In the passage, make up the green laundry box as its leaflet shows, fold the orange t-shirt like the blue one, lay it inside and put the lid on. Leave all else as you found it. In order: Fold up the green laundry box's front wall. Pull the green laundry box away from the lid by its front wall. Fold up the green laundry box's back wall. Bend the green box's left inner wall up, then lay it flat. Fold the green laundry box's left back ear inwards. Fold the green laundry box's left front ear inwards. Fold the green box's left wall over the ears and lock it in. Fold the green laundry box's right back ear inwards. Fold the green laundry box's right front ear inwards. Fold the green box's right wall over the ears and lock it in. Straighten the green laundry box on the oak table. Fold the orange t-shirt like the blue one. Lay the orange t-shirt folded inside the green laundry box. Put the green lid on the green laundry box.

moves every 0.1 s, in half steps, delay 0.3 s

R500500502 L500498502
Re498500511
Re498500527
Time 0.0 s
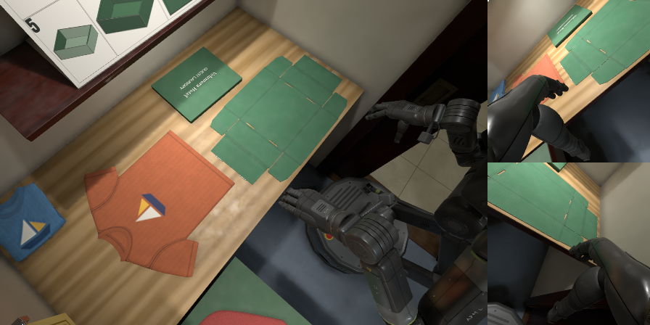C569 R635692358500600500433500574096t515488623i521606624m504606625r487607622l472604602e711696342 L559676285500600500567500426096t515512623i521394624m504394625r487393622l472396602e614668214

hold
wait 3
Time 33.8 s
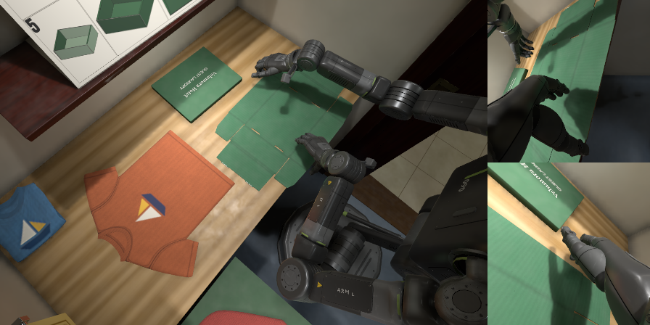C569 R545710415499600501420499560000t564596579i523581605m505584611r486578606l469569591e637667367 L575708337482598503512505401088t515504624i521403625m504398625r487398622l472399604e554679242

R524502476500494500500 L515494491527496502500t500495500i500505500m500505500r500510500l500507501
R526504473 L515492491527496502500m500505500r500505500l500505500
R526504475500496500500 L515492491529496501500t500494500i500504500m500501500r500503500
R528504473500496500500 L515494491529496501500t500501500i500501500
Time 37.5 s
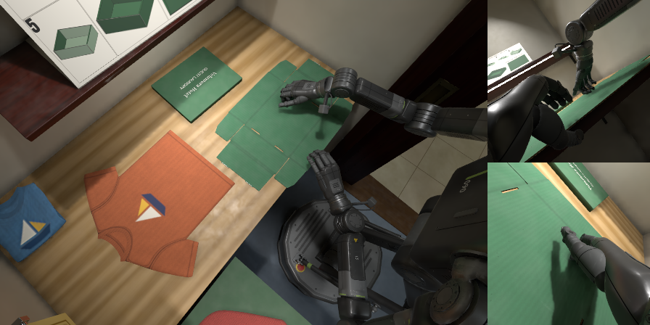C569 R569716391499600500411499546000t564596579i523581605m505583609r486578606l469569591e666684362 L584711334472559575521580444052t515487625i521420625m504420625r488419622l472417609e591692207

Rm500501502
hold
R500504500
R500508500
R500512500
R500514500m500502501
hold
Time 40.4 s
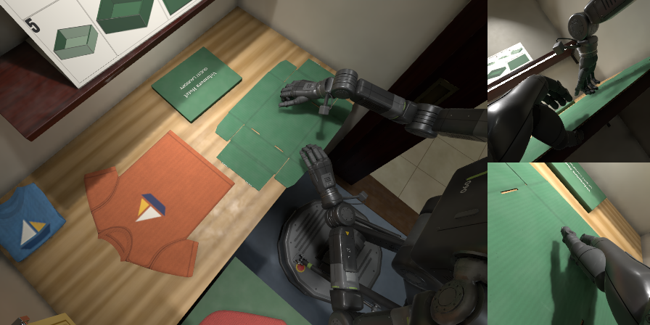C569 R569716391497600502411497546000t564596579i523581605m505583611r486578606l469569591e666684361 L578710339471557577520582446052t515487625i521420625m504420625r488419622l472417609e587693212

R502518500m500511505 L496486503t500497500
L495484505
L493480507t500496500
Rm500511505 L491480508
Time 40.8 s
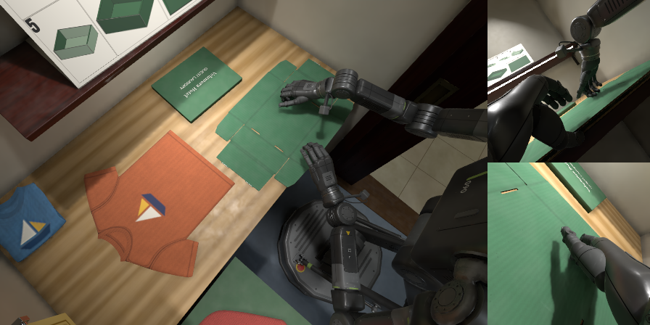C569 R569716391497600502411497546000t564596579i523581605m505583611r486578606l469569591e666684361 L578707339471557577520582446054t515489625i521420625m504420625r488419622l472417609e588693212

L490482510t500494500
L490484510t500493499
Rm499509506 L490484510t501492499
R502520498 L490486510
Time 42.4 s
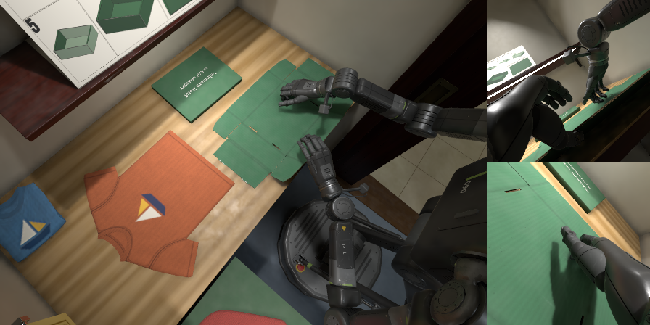C569 R569715392497600502411496546000t564596579i523581605m505587612r486578606l469569591e666684362 L574700342471558577520582446053t514488625i521420625m504420625r488419622l472417609e585693214

R505536495m500500504 Lt502489499
R507534495 Lt502489499
R507536495
R507536495m501501506
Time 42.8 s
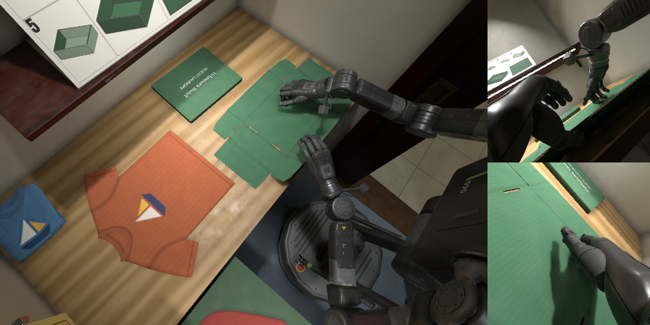C569 R568716392496600502411496546000t564596579i523581605m505585611r486578606l469569591e666684361 L574700343471557577520582446052t515487624i521420625m504420625r488419622l472417609e585693214

R507536495 Lt501490499
hold
Rm500502507
R509536492 Lt500491499
Rm500502508
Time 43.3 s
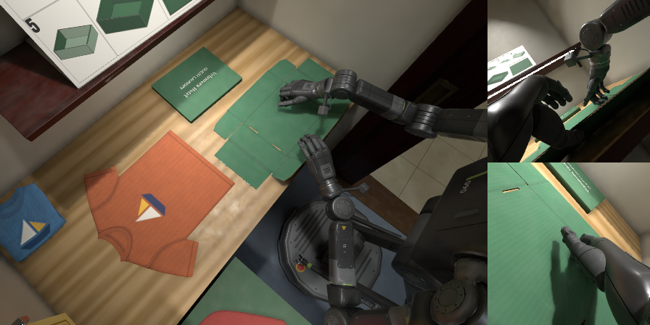C569 R568717392496600503411495546000t564596579i523581605m505584609r486578606l469569591e666684361 L574700343471557577520582446051t516486625i521420625m504420625r488419622l472417609e585693215

L496498503
R509540492 L492494503
L487490506
L485488509498502498500t499492499
Rm501503508 L488488510496504499500
R509542492 L488490510494504499500
L488490510494502499500t498492499
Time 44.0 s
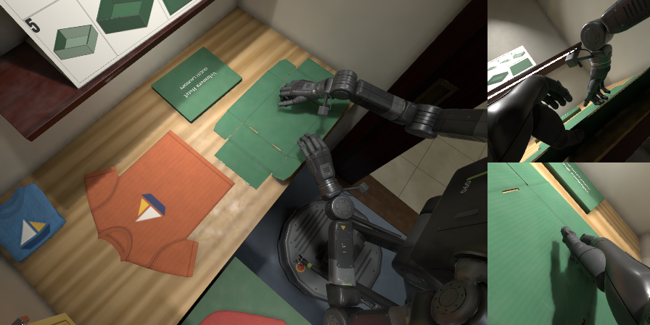C569 R568717392495600503412494546000t564596579i523581605m505584610r486578606l469569591e666684361 L573699343471557577520582446051t517486625i521420625m504420625r488419622l472417609e584693215

R509542492 L488490510496502499500t497492499
Rm500503508 L488490510496504499500
L488490510494504499500
L488490512494504499500t497493499
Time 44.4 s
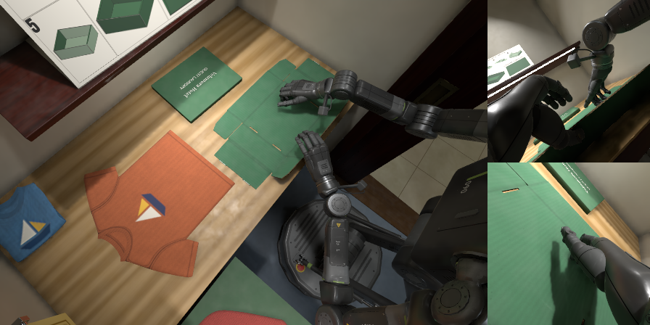C569 R568717392495600503412494546000t564596579i523581605m505584610r486578606l469569591e666684361 L571697344474560576520580443051t517486625i521420625m504420625r488419622l472417609e578691217

L488492512494502499500
L488492512493502497500t497493499
L486492513493504497500t497493499
L484492513
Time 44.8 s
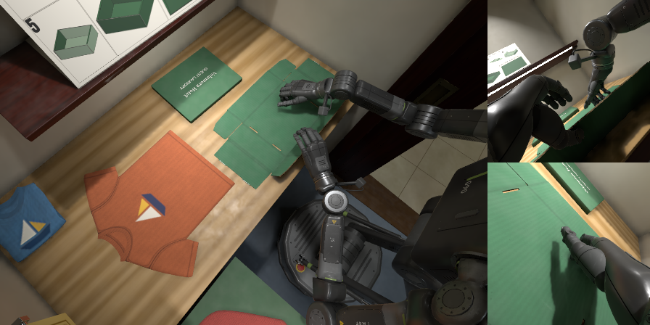C569 R568717392495600504412494546000t564596579i523581605m505584610r486578606l469569591e666684361 L570695346476562574519578441051t516486624i521420625m504420625r488419622l472417609e572689219

L486496513496504499500t497492499
L486496513494504499500
L484496513494504499500
L484496513494502499500
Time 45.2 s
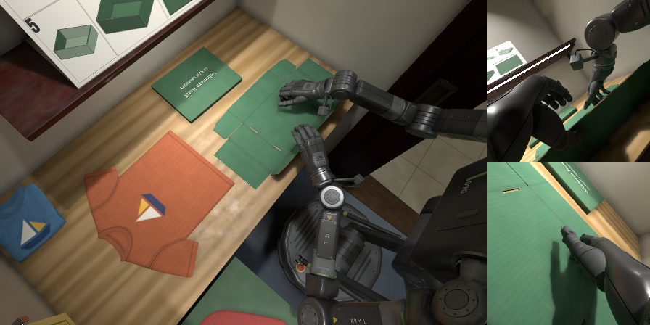C569 R568717392495600504412494546000t564596579i523581605m505584610r486578606l469569591e666684361 L568694348478565573519576438052t516487624i521420625m504420625r488419622l472417609e566687221

L484498513494502499500
L484498515494502499500t497493499
L484500515494504499500
L484500515494504499500
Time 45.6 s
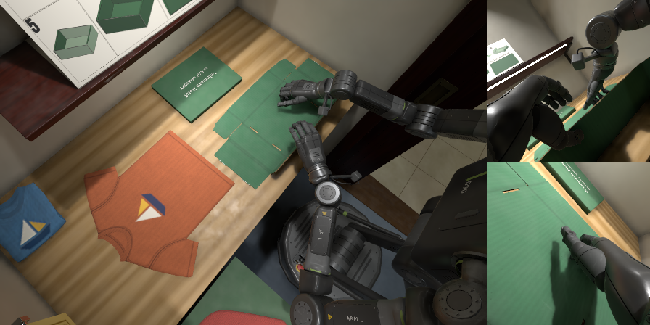C569 R568717392495600504412494546000t564596579i523581605m505584610r486578606l469569591e666684361 L566693350481568571518574435051t515486624i521420625m504420625r488419622l472417609e561684223

L484500513
L484502513496502499500
L484504515494504499500
L482504515494504499500
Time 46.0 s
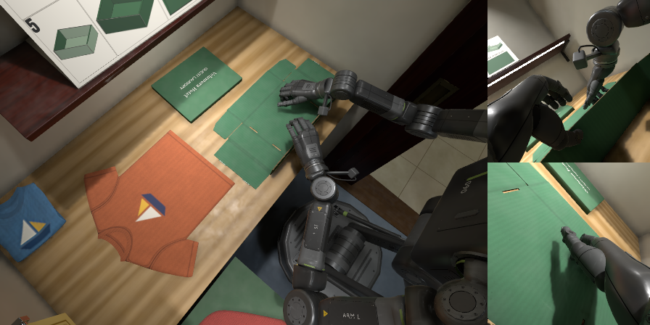C569 R568717392495600504412494546000t564596579i523581605m505584610r486578606l469569591e666684361 L564693352483571569517571432051t515486624i521420625m504420625r488419622l472417609e556681226

L482506515494504499500t498494500
Rm501504508 L484506513t498495500
L488506510496502501500
hold
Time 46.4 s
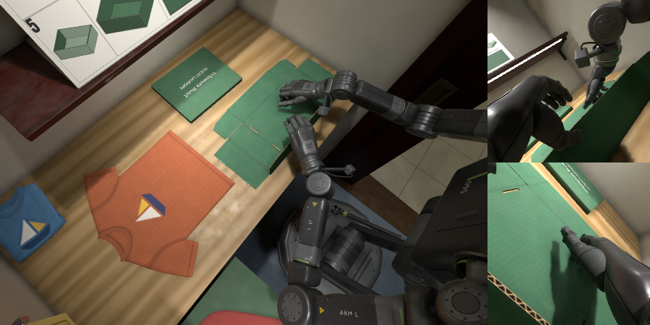C569 R568717392495600504412494546000t564596579i523581605m505584610r486578606l469569591e666684361 L562693354485573567517569429051t515486624i521420625m504420625r488419622l472417609e553678228

Lt498496499
hold
hold
L502508498t498497500
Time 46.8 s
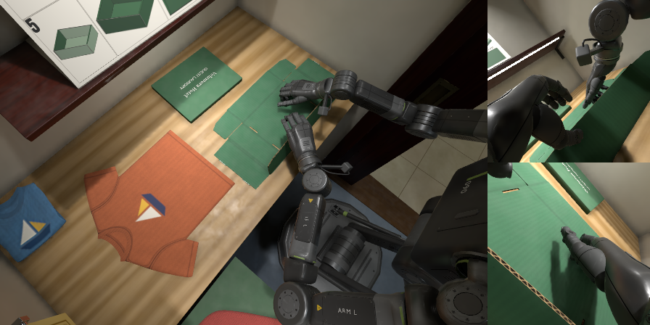C569 R568717392495600504412494546000t564596579i523581605m505584610r486578606l469569591e666684361 L561693355486574565516567427051t515485624i521420625m504420625r488419622l472417609e550676230

L509510490
L516512485
Rm500504508 L519512483t499500500
L521512482t499501500
L521514482t499502500e513508482
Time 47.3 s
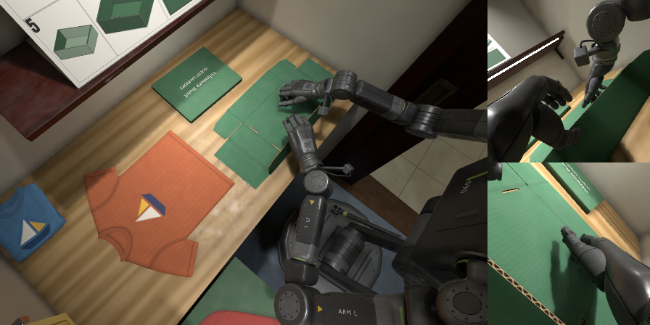C569 R568717392495600504412494546000t564596579i523581605m505584610r486578606l469569591e666684361 L562693353486574566515567427048t514483624i521420625m504420625r488419622l472417609e551677229

L518516485t499502500e511508484
L516514487t499502500
L509510494t500502500
hold
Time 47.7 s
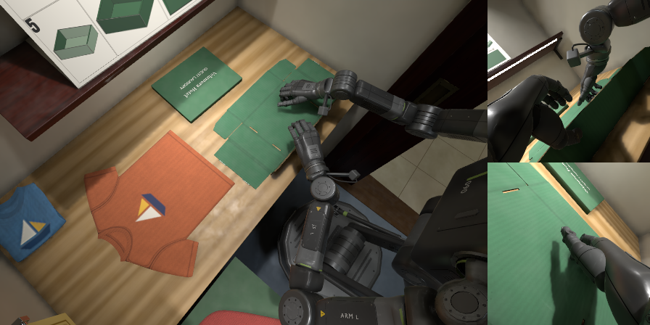C569 R568717392495600503412494546000t564596579i523581605m505584610r486578606l469569591e666684361 L567695349486574565515567427049t514484624i521420625m504420625r488419622l472417609e554679226

Lt500502500
hold
hold
Lt500500501
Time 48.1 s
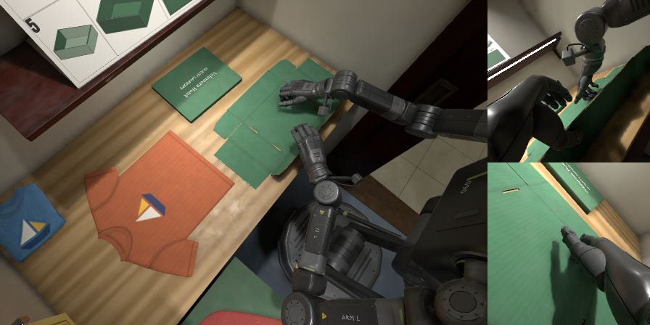C569 R568717392495600503412494546000t564596579i523581605m505584610r486578606l469569591e666684361 L569697348486574565516567427052t514487624i521420625m504420625r488419622l472417609e555680224

hold
L495502507
Rm501504508 L495504509t500498500
hold
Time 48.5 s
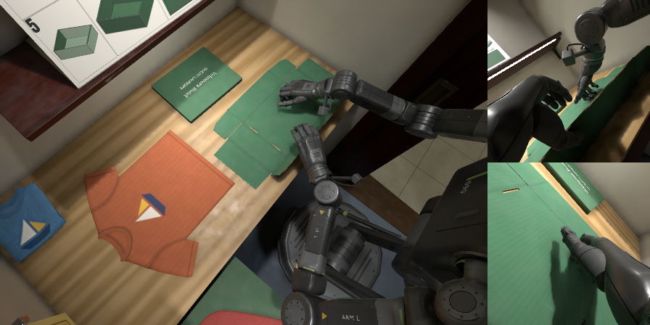C569 R568717392495600503412494546000t564596579i523581605m505584610r486578606l469569591e666684361 L569697348486574565516567427053t514488625i521420625m504420625r488419622l472417609e555680224

Lt500497499
hold
hold
L491494508t500497500
L484488513
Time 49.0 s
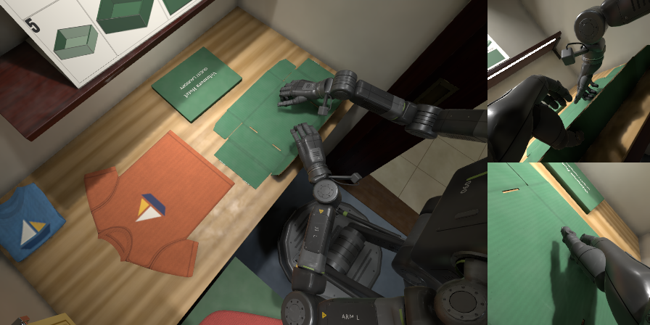C569 R568717392495600504412494546000t564596579i523581605m505584610r486578606l469569591e666684361 L568697348486574565516567427053t515488624i521420625m504420625r488419622l472417609e556680224

L477486520491500497500
L476492524485500496500t500496500
Rm500504508 L472494529481500495500t499495500
L472500529481500495500
L476502524483500497500t498494499
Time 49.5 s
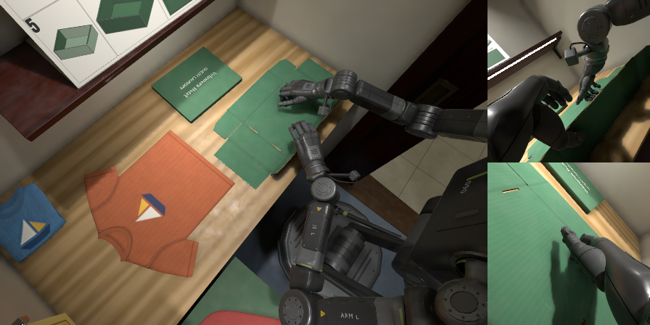C569 R568717392495600504412494546000t564596579i523581605m505584610r486578606l469569591e666684361 L566696350486576564516566426054t516489624i521420625m504420625r488419622l472417609e553678226

L481502519487500498500t498493499
L483504517489500498500
L483504517489500498500t497493500
L483506517489500498500t497492500
